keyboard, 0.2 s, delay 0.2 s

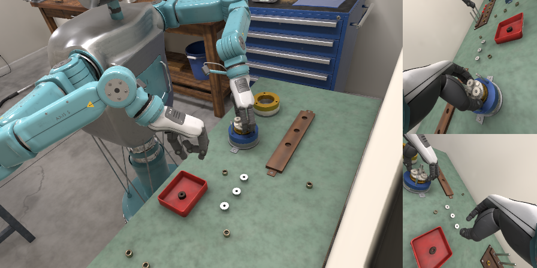R -83 437 437, 0 100 0, 99 0 -13, 13, tips 15 27 124, 16 67 126, 7 43 74. L 51 535 651, 0 100 0, -26 0 97, 48, tips 16 -14 125, 24 -77 125, 7 -78 125. Base. Camera 606, -9 65 75, 99 14 0

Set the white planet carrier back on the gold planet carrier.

R> x1 L> r1 x1 thumb 0 15 2 index 1 -7 1 middle 0 -7 1
